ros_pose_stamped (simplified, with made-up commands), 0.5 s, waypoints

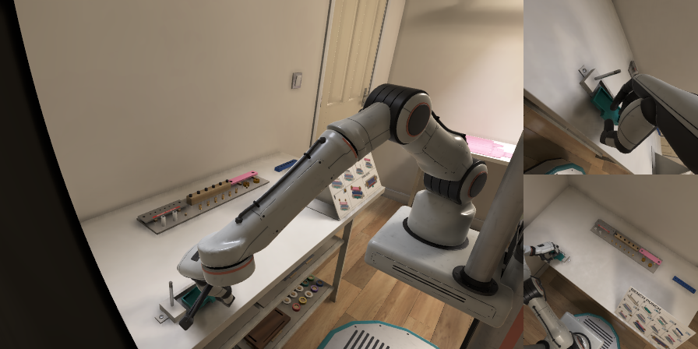R 411 524 828, -1 -45 -89, 100 1 -1, 12, tips 24 43 155, 25 90 156, 9 62 105, -14 57 94, -30 56 84. Base. Camera -16 913 1406, 57 -71 -41, -76 -64 7
pose: {position: {x: 0.4106, y: 0.5245, z: 0.8280}, orientation: {x: 0.685, y: 0.691, z: -0.165, w: 0.159}}
gripper: {position: 0.0122}
thumb: {thumb_x: 0.0244, thumb_y: 0.0427, thumb_z: 0.1547}
index: {index_x: 0.0247, index_y: 0.0905, index_z: 0.1564}
middle: {middle_x: 0.0088, middle_y: 0.0620, middle_z: 0.1054}
ring: {ring_x: -0.0139, ring_y: 0.0573, ring_z: 0.0936}
little: {little_x: -0.0302, little_y: 0.0556, little_z: 0.0842}
base: {forward: 0.0000, left: 0.0000, turn_left: 0.000}

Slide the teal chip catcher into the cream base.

pose: {position: {x: 0.4099, y: 0.5227, z: 0.8161}, orientation: {x: 0.685, y: 0.691, z: -0.166, w: 0.159}}
gripper: {position: 0.0121}
thumb: {thumb_x: 0.0245, thumb_y: 0.0428, thumb_z: 0.1540}
index: {index_x: 0.0245, index_y: 0.0905, index_z: 0.1563}
middle: {middle_x: 0.0087, middle_y: 0.0620, middle_z: 0.1055}
ring: {ring_x: -0.0138, ring_y: 0.0574, ring_z: 0.0939}
little: {little_x: -0.0299, little_y: 0.0556, little_z: 0.0843}
base: {forward: -0.0001, left: 0.0000, turn_left: 0.000}
